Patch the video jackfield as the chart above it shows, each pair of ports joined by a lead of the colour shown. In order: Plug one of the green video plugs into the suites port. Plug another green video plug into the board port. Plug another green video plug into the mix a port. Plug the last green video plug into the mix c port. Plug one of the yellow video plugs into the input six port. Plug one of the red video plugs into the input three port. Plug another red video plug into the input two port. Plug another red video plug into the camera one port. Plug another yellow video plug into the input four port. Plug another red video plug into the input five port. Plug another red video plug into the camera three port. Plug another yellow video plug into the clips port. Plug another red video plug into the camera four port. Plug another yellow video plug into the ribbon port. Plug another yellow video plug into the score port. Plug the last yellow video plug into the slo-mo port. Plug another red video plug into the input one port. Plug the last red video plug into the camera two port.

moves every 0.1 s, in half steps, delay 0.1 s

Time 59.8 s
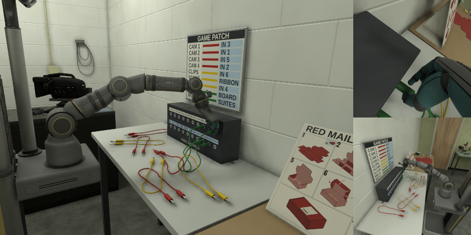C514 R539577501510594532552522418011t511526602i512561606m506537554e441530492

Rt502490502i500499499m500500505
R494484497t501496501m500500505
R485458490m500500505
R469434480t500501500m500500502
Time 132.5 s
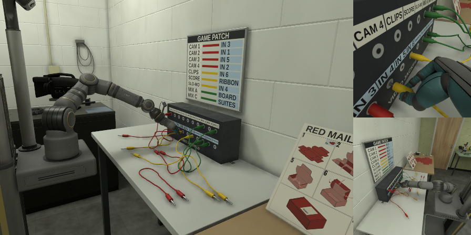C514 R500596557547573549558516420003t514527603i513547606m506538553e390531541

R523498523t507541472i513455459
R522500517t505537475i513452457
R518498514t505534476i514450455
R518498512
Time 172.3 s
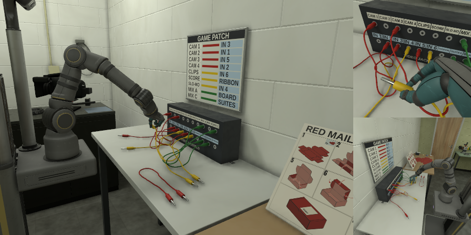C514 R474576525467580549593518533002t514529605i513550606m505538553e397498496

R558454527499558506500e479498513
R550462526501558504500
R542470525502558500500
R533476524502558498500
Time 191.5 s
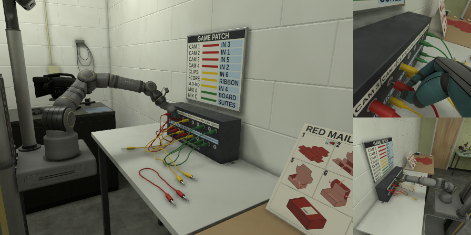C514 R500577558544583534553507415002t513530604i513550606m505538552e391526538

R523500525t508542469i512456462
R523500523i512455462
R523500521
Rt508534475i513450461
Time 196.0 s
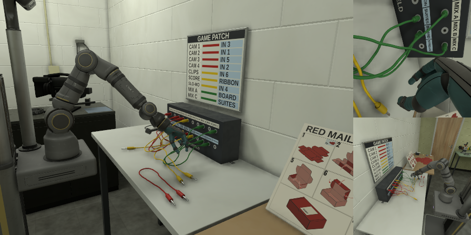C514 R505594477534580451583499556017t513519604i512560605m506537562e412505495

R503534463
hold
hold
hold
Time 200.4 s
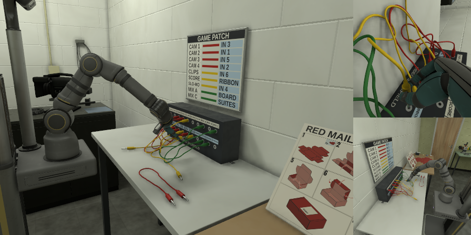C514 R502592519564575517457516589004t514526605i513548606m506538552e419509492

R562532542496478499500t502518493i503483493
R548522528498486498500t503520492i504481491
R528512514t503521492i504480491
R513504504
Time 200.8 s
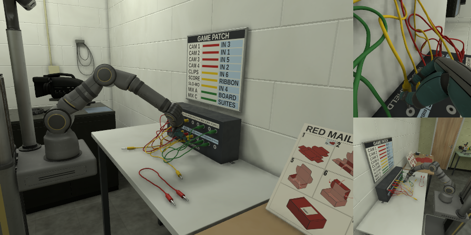C514 R511596525562575522448518584003t514527604i513548606m506538552e427518495

Rt501518494i503483493
Rt501512496i502489496
Rt501510497i502491497
hold
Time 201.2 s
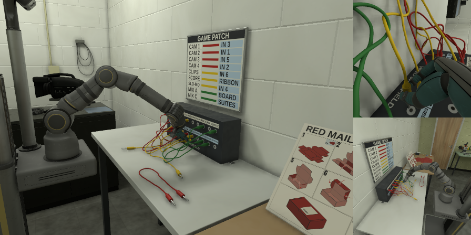C514 R511596525562575523448518584004t514527604i514549606m506538552e428518495

R504498503502494498500i501490497
R507498505504488497500
R509498507502488498500
R511500507
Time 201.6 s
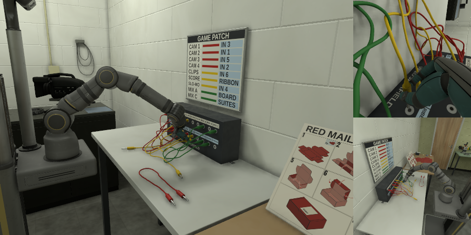C514 R512596525562574526445518581004t514527604i513549606m506538552e429520494

R509500507
R511500507
R511500507
R511500507
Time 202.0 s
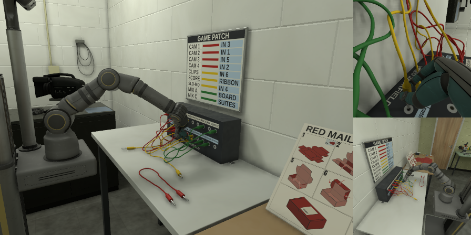C514 R514596527562574527444518581004t514527604i513549606m506538552e430521495

R511498507
R509498505
R506498503
hold
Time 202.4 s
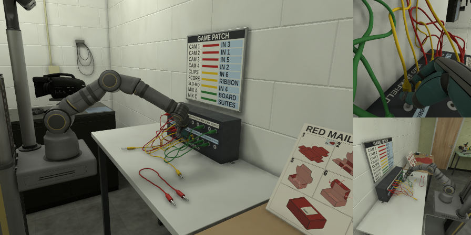C514 R515596528562574527444518581004t514527604i513549606m506538552e431523495

Rt500509497
hold
hold
hold
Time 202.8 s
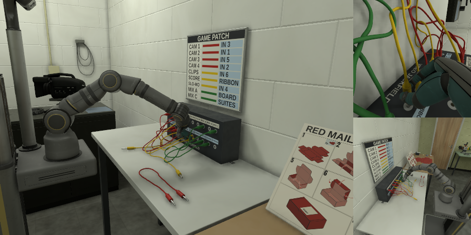C514 R515596528562574527444518581004t513526604i513549606m506538552e431523495

hold
R500500502
hold
hold
R504498503t501516495i503484494m500500501
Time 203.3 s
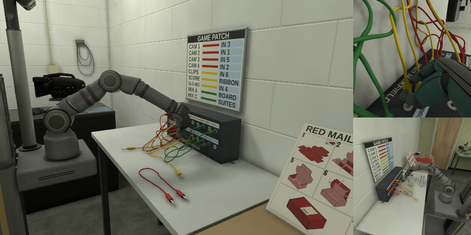C514 R515596528562574527444518581004t513526604i513549606m506538552e431523495

R508498503t502524491i505477489
R513498504t502525490i505476488
R515498504i505475488
R519498504t502527488i505473486
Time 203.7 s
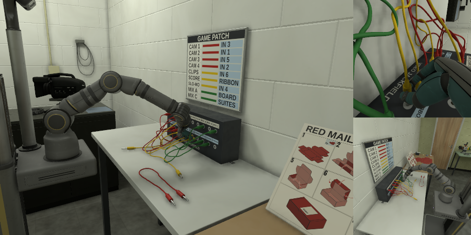C514 R517596528562574527444518581003t514527604i513548606m506538553e432524495

R523498503t503532484i507469482
R529496502t504535480i508465477
R529496502t505538476i509461471
R529494504t505540473i510458466
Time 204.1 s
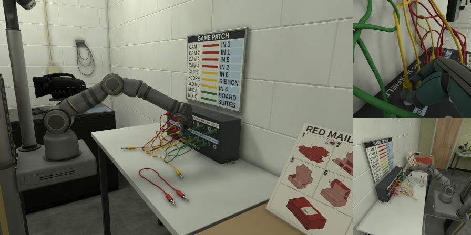C514 R519596529561574527443518580001t515530603i514550606m506538553e434527495

R531496508t506542469i512454460
R530496510t505539471
R526496513t504535473i512449459
R518488512t501531475
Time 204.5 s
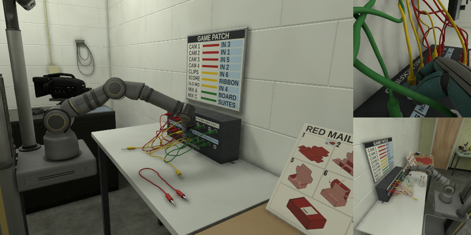C514 R523598529561575527443518580000t520544598i514549604m506538553e436532496

Rt500525479i511456464
hold
hold
R501480508t498523482i509458468
R495480509t498520485i509460472
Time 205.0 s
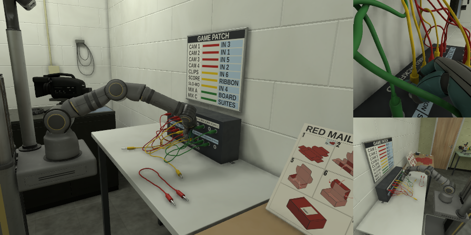C514 R523598529561574527443518580000t521544597i514548604m506538553e436532496

R489482511t497518488i507462476
R485482512t498514492i505471485
R487482510t499507497i501491497
Rt500503498i500504500
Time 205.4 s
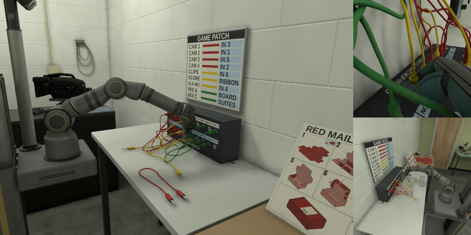C514 R522598530562574527443519580000t521539600i515545604m506538553e435529496

Ri500505500
Rt499503498i500504500
Ri500502500
Rt496499499i500504500m500500501
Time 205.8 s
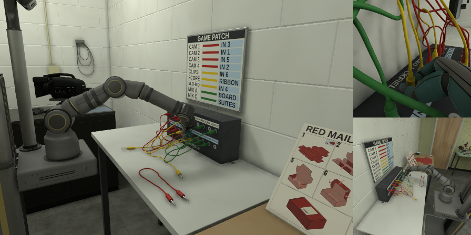C514 R521597531562574527444518581000t523535601i515551605m506538553e435529496

R494490503
Rt495501498
Rt495503497i500499500
R496494501t495505497
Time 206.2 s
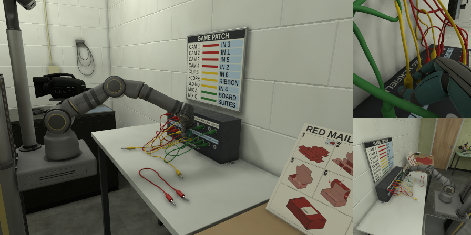C514 R521597531562574527444518581003t521530601i515554605m506538554e435528496

R487494494t495506497
R476494487t496507497
R465494480t497508497
R463496481t499509497
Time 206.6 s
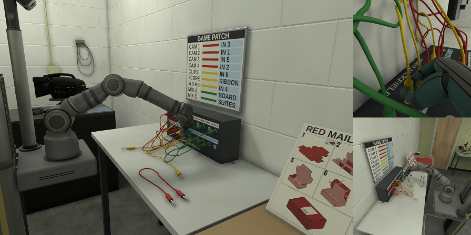C514 R518596529562574527444518581003t517530601i515553605m506538554e433525496

R472498486t500510496
R483498492t502510496
Rt502508497
R496500501t496494503i498500500m500499509
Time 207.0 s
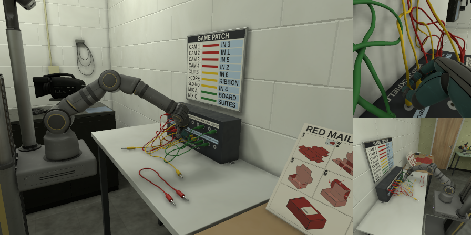C514 R515596527562574527444518581000t517535599i515553605m506538554e431522495

Rt495489505i498498501
Rt496489504
Ri500496500
Ri501494500
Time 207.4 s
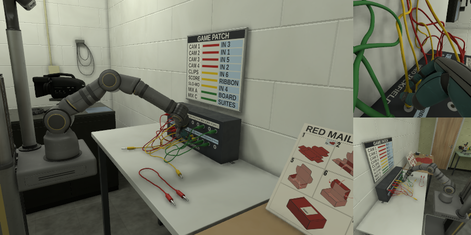C514 R514596527562574527444518581007t513525604i513551606m506537563e431522495

Ri501494500
Rt500501500i501497499
Rt501513497i502488495m500500498
Rt502525491i504478488m500500497
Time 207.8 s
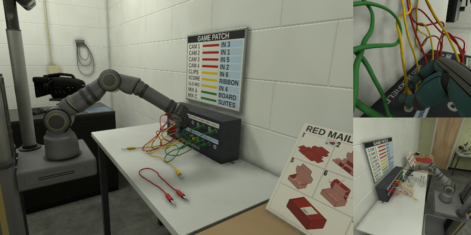C514 R514596527562574527444518581002t513526604i514545605m506537562e431522495

Rt503526489i505476486
Rt501516494i503483491m500500497
R506498501t501512496i503486493
R510496503t501513495i503485492m500500497
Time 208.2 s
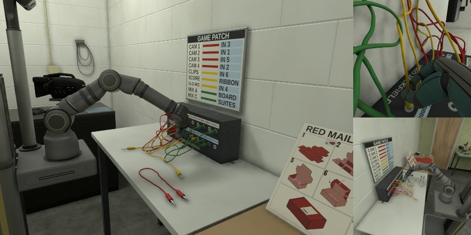C514 R514596527562574527444518581000t514530603i514544604m506537559e431522495

R517496504t501515494i504483492
R521496505t501518492i504481489m500500497
R525496509t501521490i505478487
R528496512t502525488i506475485m500500498
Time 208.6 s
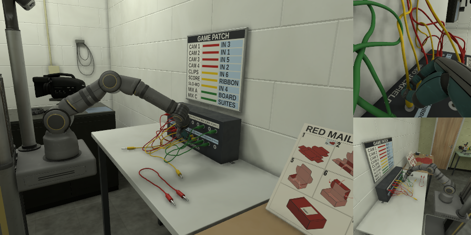C514 R515596527561575527443518580000t515532602i515543604m506537556e432524495

R530496514t502526487i505474484m500500498
R532494516
Ri505476485m500501498
R528490514
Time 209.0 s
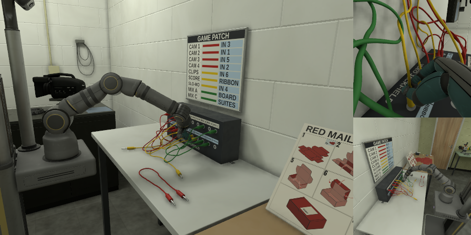C514 R516597527560575527443517580000t517535602i515540602m506537553e433526496

R506504501500500500500
Rt500524487
R506502501i505475484
Ri506474483
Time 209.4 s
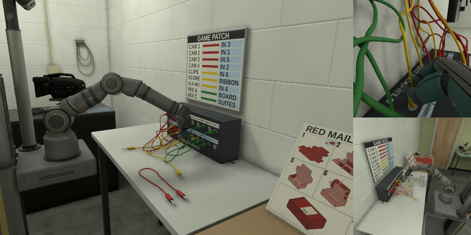C514 R516598527560575527443517580000t520538601i515540604m506538553e433525496

Ri506473483
hold
Rt497521488
R506496501
R508496503
hold
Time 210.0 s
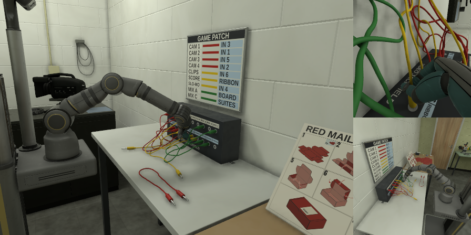C514 R516598528560575527443517580000t521539601i515539604m506538553e433526496

hold
Ri506474483
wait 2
R510494503t496521488
hold
R513494504
hold
R513494504
hold
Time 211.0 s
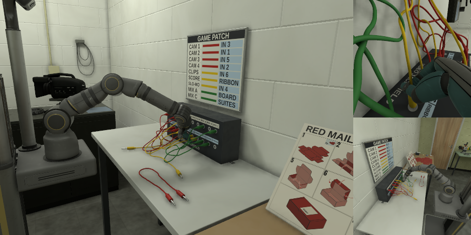C514 R516598528560575527443517580000t522539601i515538604m506538553e433526496

hold
R504488501t495520489i505476484
R496482499t497518491i505478486
R496482499t495510495i503487492m500499502
Rt492493501i499506500m500498506
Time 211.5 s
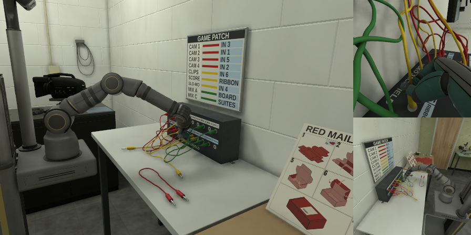C514 R516598528560575526443517580000t522539601i515539604m506538553e433525496

Rt491482503i498519502m500499506
Rt491481503i498521501m500499506
Rt495486502i498519500m500500502
Ri499510500m499500502
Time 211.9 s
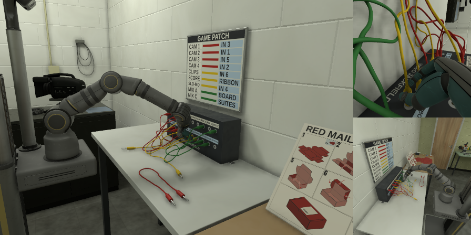C514 R516596528561575527443518580014t513521604i513559605m506536560e432524496

Ri500502500m499501503
Ri500498500
Ri500497500
hold
hold
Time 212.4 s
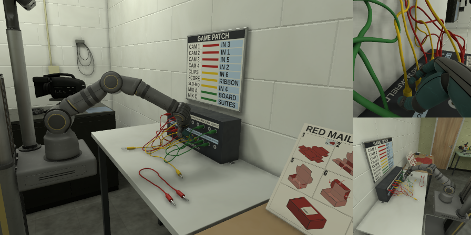C514 R516596528560575527443517580017t513519604i513561605m505537563e432524496

hold
R498498498t500502500i500498500
R496498497t500504500i500496500
Rt500504500
Rt500504500i500496500
Rt500504500i500496500
